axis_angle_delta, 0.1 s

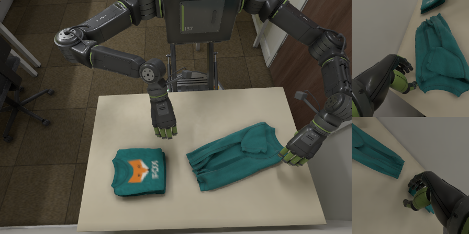R 495 -135 115, 0 1 -100, 98 20 0, 40, tips 15 19 125, 21 74 125, 4 74 126, -13 75 122, -28 76 109. L 593 276 77, 4 2 -100, -67 74 -1, 35, tips 15 -22 124, 21 -72 125, 4 -72 125, -13 -73 122, -28 -74 110. Base. Camera 781 -94 780, -44 -3 -90, 3 100 -4

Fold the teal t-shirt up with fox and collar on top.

right position: 0.0 0.0 0.0; gripper: 4.0; thumb: 0.0 0.0 0.0; index: 0.0 0.0 0.0; middle: 0.0 -0.1 0.0; ring: 0.0 0.0 0.0; little: 0.0 -0.1 0.0
left position: -0.3 -0.3 -0.1; rotation: 0.06 -0.06 -1.00 7.5; gripper: 3.7; thumb: 0.0 0.1 0.0; index: 0.0 -0.1 0.0; middle: 0.0 -0.1 0.0; ring: 0.0 0.0 0.0; little: 0.0 -0.2 0.0
base: 0.0 0.0 0.0
